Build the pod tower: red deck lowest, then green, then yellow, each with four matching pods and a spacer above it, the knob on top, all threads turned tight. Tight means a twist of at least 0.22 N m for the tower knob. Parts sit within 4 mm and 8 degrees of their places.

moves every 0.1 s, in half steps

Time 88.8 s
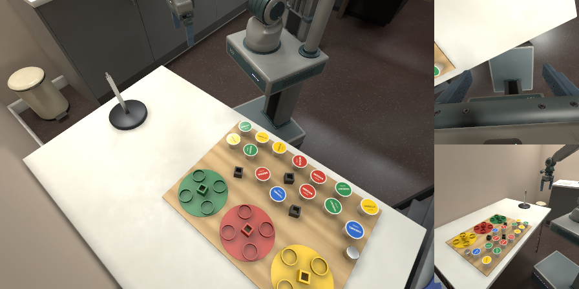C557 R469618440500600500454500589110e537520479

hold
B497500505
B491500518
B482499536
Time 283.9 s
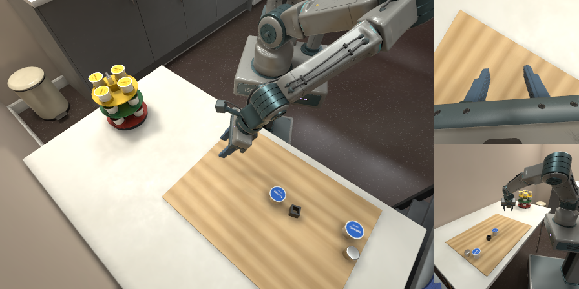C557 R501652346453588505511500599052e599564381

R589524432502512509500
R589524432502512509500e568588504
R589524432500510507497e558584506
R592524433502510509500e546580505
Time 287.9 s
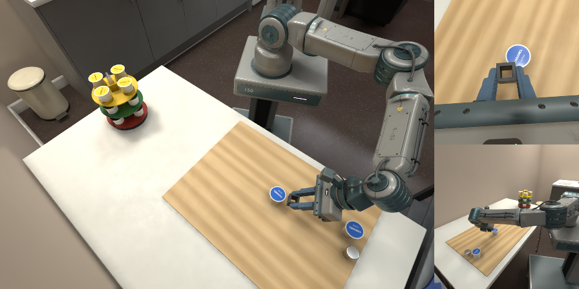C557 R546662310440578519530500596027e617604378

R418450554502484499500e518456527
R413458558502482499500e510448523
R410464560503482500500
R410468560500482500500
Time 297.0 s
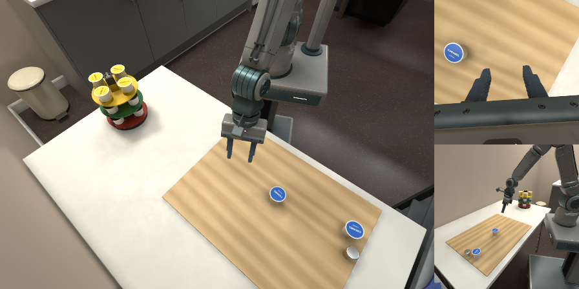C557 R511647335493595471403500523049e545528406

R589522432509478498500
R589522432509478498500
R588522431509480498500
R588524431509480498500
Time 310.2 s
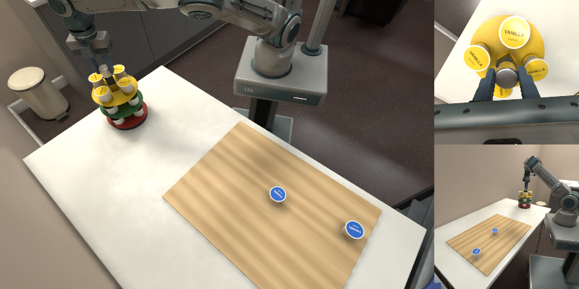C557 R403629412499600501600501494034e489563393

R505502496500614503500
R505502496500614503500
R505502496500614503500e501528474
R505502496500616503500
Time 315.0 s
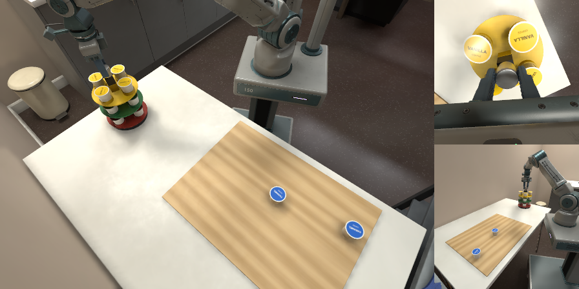C557 R402629411499600501474499596034e489554405

R506502498498614501500
R506502498498614501500e503520468
R506502498497612500500
R506502495497612500500
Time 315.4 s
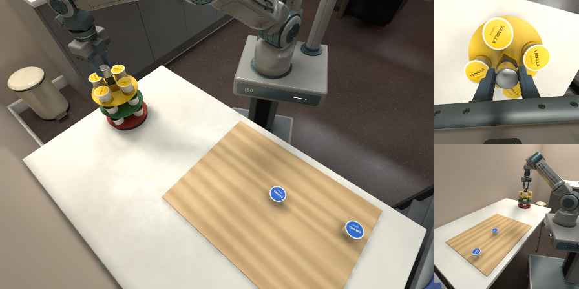C557 R402629412498600501549500587034e490557399

R506502495497612500500
R506502495497614502500
R506502495497614502500e502522473
R505502494497612502500e502526473
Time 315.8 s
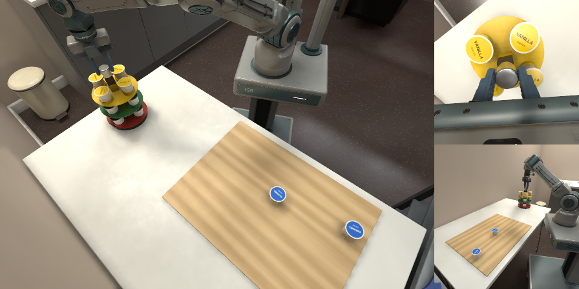C557 R402629412499600501596501527034e490562395

R504502495497612502500e501526474
R504502495498612504500
R504502495500612503500
R504502495500612503500
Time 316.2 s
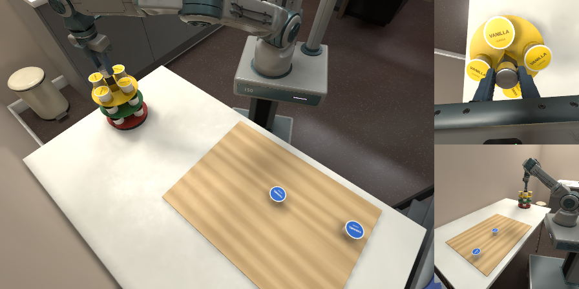C557 R403629412499600501588501453034e489566391

R502502493500614503500
R502502493500614503500e500528477
R502502493500612503500
R502502496501612502500
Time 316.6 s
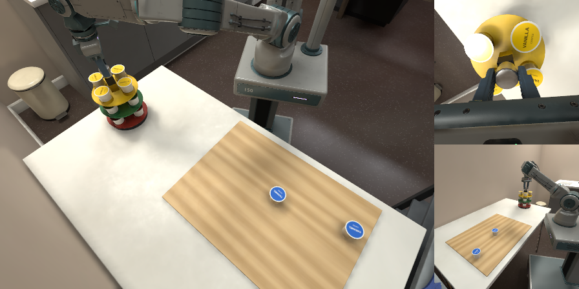C557 R403629411499600500529500404034e489571387

R502502496501606502500
R502502496501570502500
Re500514490
hold
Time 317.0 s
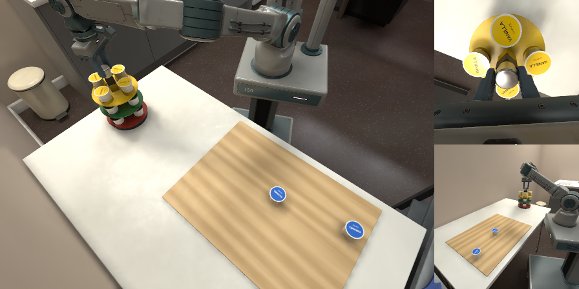C557 R403629411498600500480500402034e489574386

hold
R502502496502458499510
R500500497502416499500
R500498500502392499500
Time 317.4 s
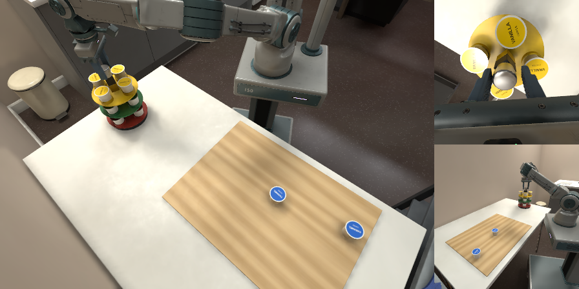C557 R403629411499600501508501400044e489572386

R500498503500390497500e502480513
R500500500500388497500
R500500500502388499500
R500498500500390500500
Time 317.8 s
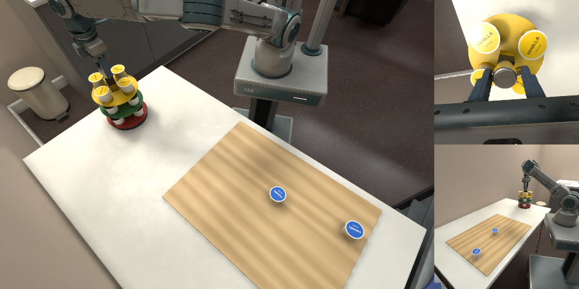C557 R403629411499600501569501427044e489568389

R500498500502390499500e502480516
R500500500500390497500
R500500500500388497500
R500498500499388498500e501476522
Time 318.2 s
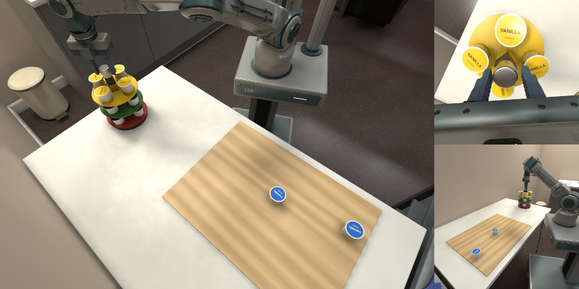C557 R403629411499600501600501506044e490563393

R500498500500390500500
R500500500502390499500
R500500500502390499500
R500500503502390499500e500482520
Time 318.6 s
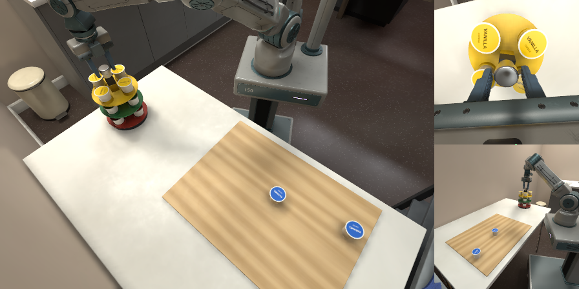C557 R403629411499600501567500574044e490558398

R500500500502390499500
R502500499502388499500
R500498500500388497500
R500498500500390497500
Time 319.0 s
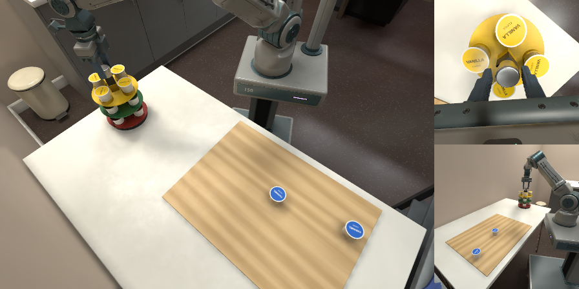C557 R403629411499600501495499600044e490554403

R500500500502390499500e498488524
R500500500500390500500
R500500500502390499500
R500498503502390499500
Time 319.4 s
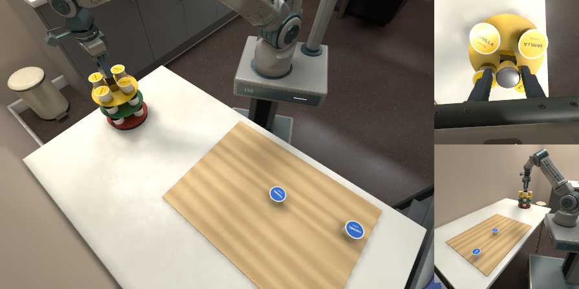C557 R403629411499600500434499575044e490552408

R500500500502390499500
R500498500502390499500e497490522
R500500500502396499500
R500500500500432500500
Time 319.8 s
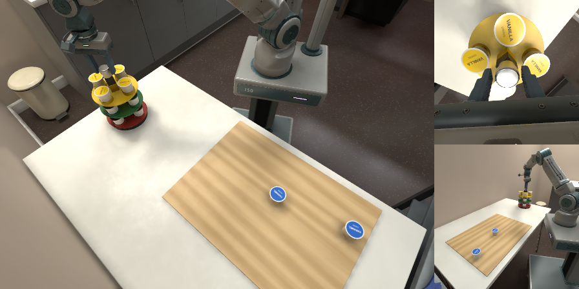C557 R403629411499600501400499499044e489549413

R500500500500480500460
R500498500500538500460
R502500499499582498465
R502500499498606501500
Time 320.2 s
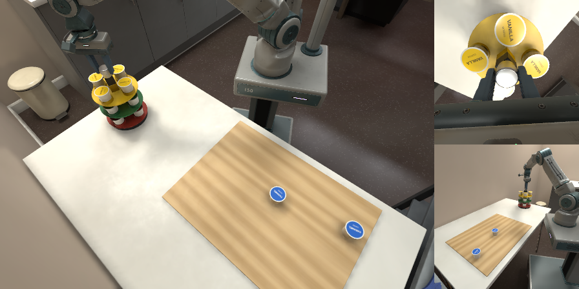C557 R403629411499600501401498514034e489550413

R502500499498612501500e503512468
R502500499498612501500
R502500499498612501500
R502500499498610501500
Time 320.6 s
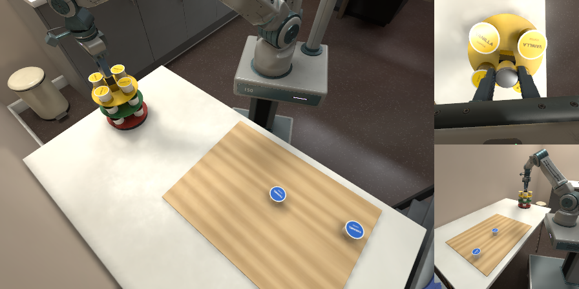C557 R403629411499600501440499580034e489552407

R502500499498610501500
R502500499498610501500e504520469
R503502498498612501500
R503502498498612501500
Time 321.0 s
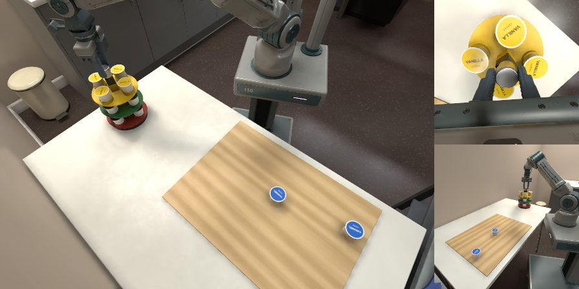C557 R403629411499600501513499599034e490556401

R503502498498612501500
R503502498498610501500
R503502498497610502500
R503502498497610502500e501522474
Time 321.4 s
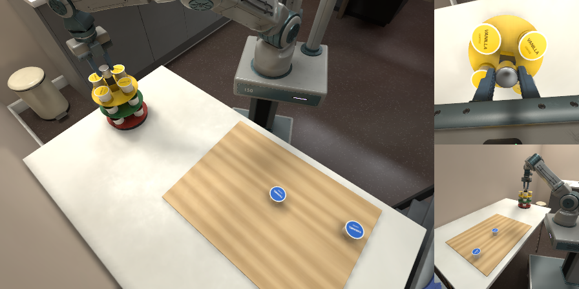C557 R403629411499600502572499569034e490560397

R503502498497612502500
R503502498497612502500
R503502498498610504500
R503502498500610503500e502522476
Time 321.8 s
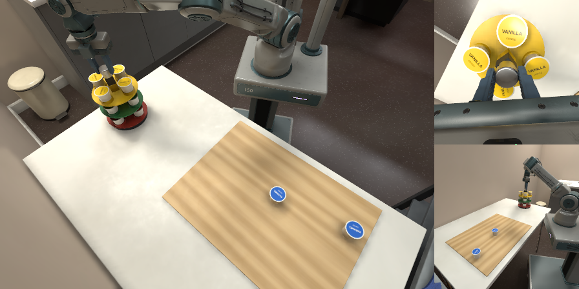C557 R403629411499600501599501489034e489564393

R503502498500610503500
R503502498500612503500
R503502498500612503500e501526479
R503502498500612503500
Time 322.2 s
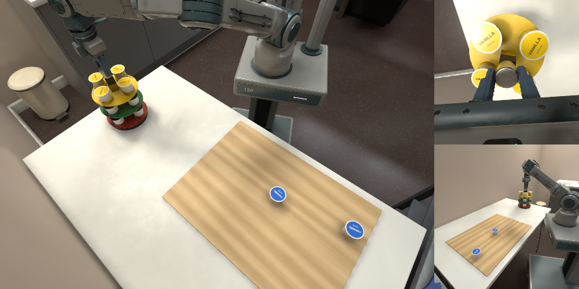C557 R403629411499600500570501428034e489569389

R503502498501610502500
R503502498501610502500e498526481
R503502498501604502500
R503502498501568502500
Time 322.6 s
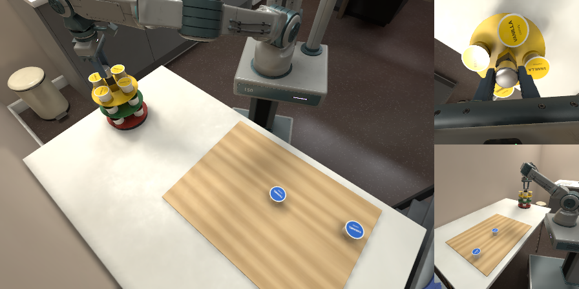C557 R402629411498600500492500400034e488573386

R503502498502528499500
hold
hold
R503502498502456499510
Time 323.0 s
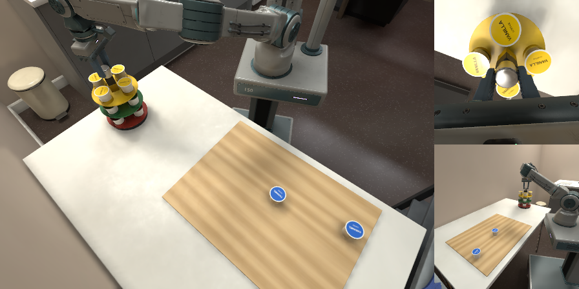C557 R402629411498600500479500402034e488574385

R503500498500412497500e502486509
R502500499502388496500
R500500503503388498500
R498500501502388499500
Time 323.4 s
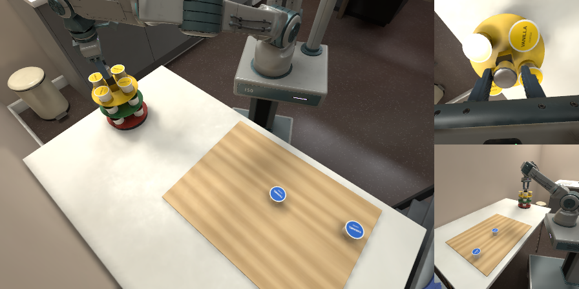C557 R403629411499600501536501407044e489570388

R500498500499390498500e504478515
R500498503500390497500
R500500503502390499500
R500500500502390499500
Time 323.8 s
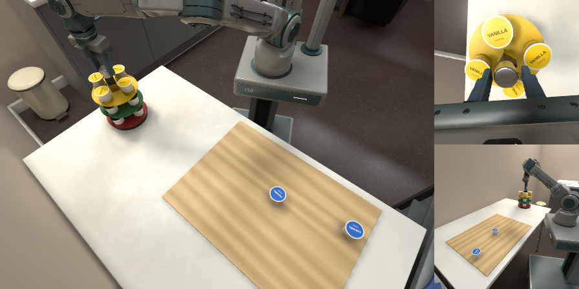C557 R403629411499600501595501468044e489566391

R502500499500390500500e503478518
R500500500500388497500
R500500500500388497500
R500498500502390499500
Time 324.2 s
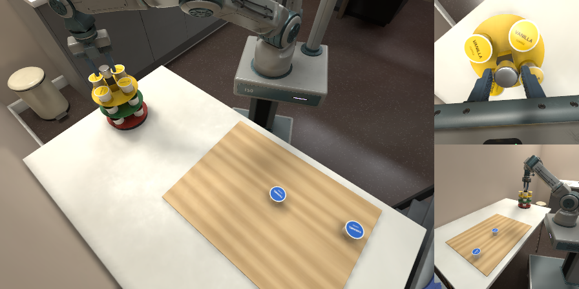C557 R403629411499600501590500543044e490561395

R502498499500390500500e502480519
R500498500502390499500
R498500501500390497500
R500500500502388499500
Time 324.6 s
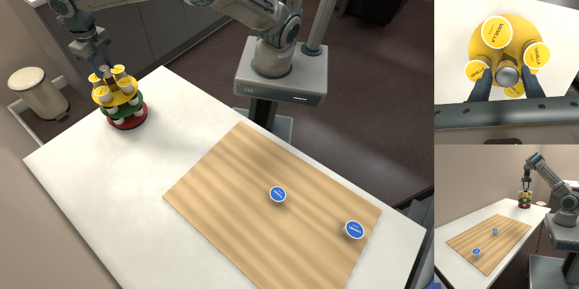C557 R403629411499600501534500594044e490557400

R501500502502388499500
R502498499502390499500
R500500500500390497500e497486522
R498500501500390497500
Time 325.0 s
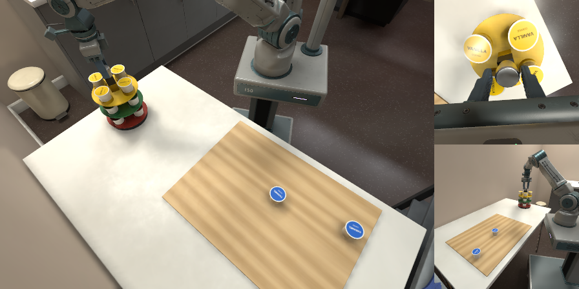C557 R403629411499600501458499591044e490553405

R499500498502390499500
R498498501500390500500
R500498500500390500500
R501500502502390499500
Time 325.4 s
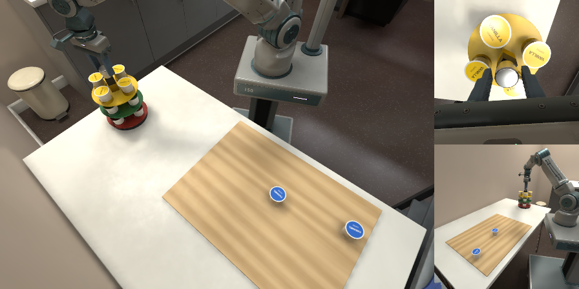C557 R403629411499600500410499544044e489550411

R500500500502396499500e497494520
R500500500502432499500
R500500500500478500460
R502500499500538500460
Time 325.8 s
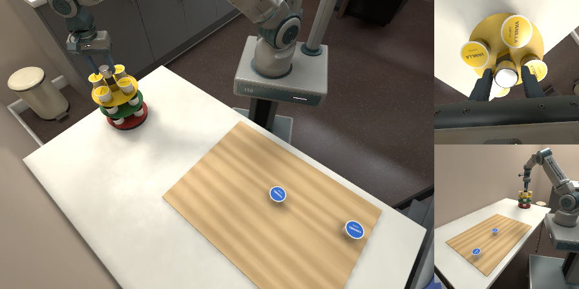C557 R403629411499600501401499488035e489549414

R500500500498584501465
R500500500498608501500
R500500500500612503500
R500500500500610503500
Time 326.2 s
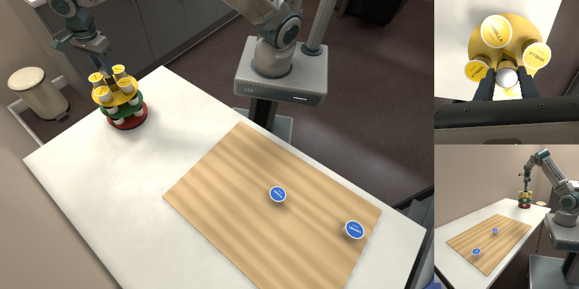C557 R403629411499600500409499542034e489551410

R502500499500610503500e506514468
R502500499500610503500
R502500499501612502500
R502500499501612502500
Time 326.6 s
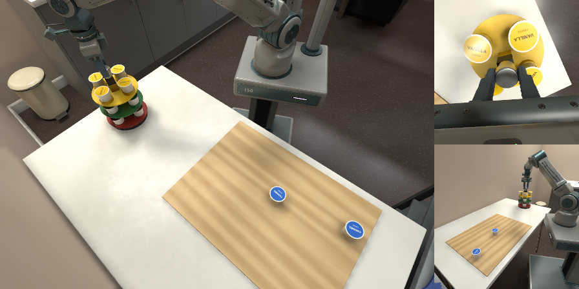C557 R403629411499600500475500597034e489554404

R502500499501610502500
R502500499501610502500e503520468
R502500499500610503500
R502500499500612503500
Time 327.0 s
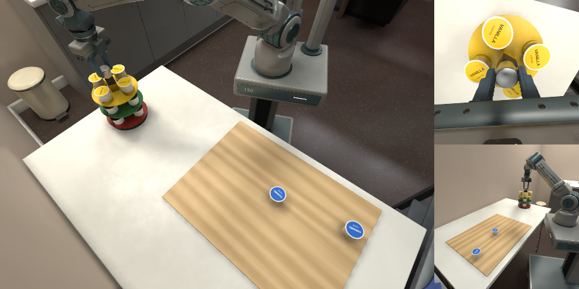C557 R403629411499600501550500587034e490558399

R502500499498612501500
R502500499498610501500e499524476
R503500498498610501500
R503500498498610504500
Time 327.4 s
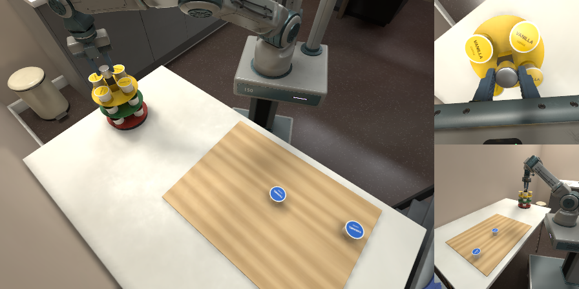C557 R403629411500600501596500527034e489563394

R503502498498610504500
R502502499498612504500e500524477
R502502499500612503500
R502502499500610503500
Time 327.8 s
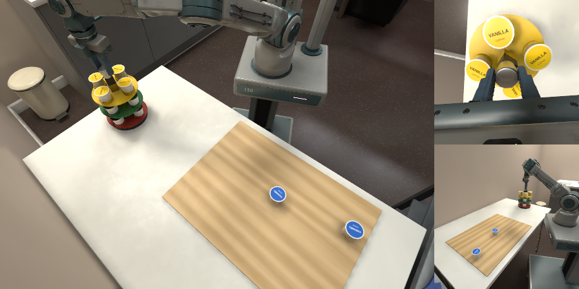C557 R403629411500600500587501451034e489567390

R502502499500610503500
R502502499501612504500e501526479
R502502499502612503500
R502502499501610502500
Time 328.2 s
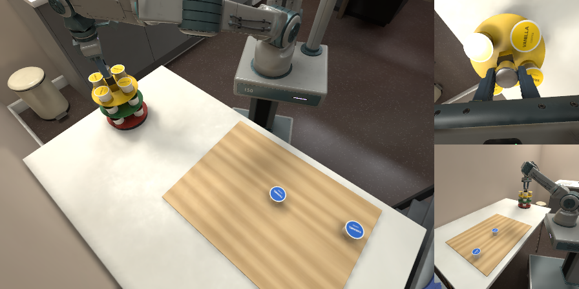C557 R403629411499600500537500407034e488572387

R502502499501604502500
R502502499501568502500
Re500512490
R502502499502504499500
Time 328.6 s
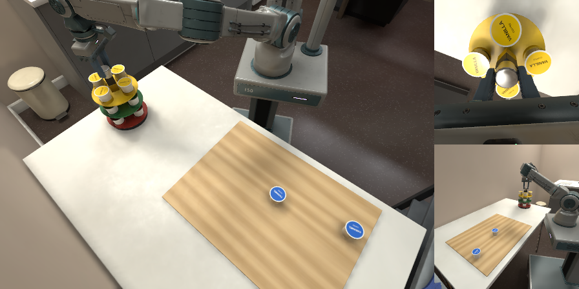C557 R403629411498600500480500402034e488574385

hold
hold
R502500499502456499510
R502500499502412499500
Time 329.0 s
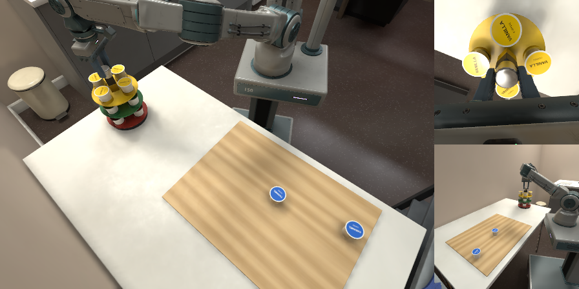C557 R403629411498600500481500402034e488574385

R501500502503390498500
R500500503502390499500e500482513
R498500501502388499500
R500498500502388499500
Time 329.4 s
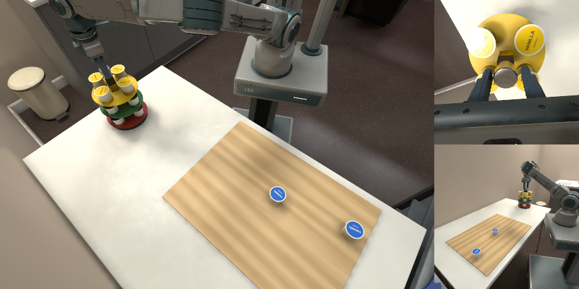C557 R403630411499600501561501421044e489570388

R501498502502390499500
R501498502500390497500e500478517
R500500500500390497500
R499500498502388499500
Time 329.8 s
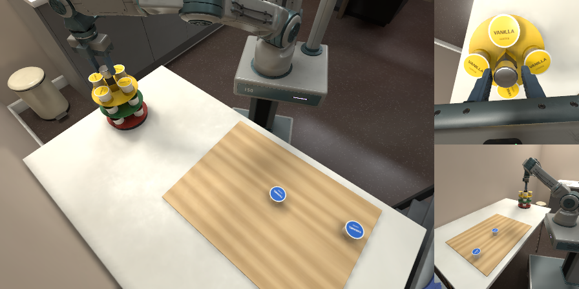C557 R403629411499600501597501477044e489565392

R500500500502388499500
R501498502500390497500e500482520
R498498501500390497500
R499500498500390497500
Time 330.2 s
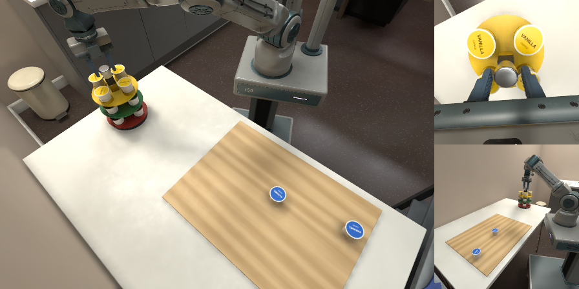C557 R403629411499600501580500560044e490560396

R500498500500390500500
R501500502500390500500
R500500500502390499500e500482523
R500500500502388499500
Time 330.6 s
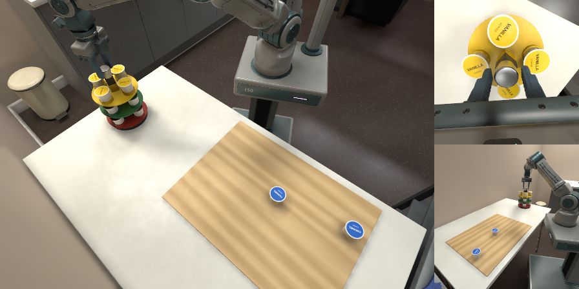C557 R403629411499600501515500599044e490556401

R500500500502388499500
R501498502502390499500e498486524
R500498500502390499500
R499500498500390497500
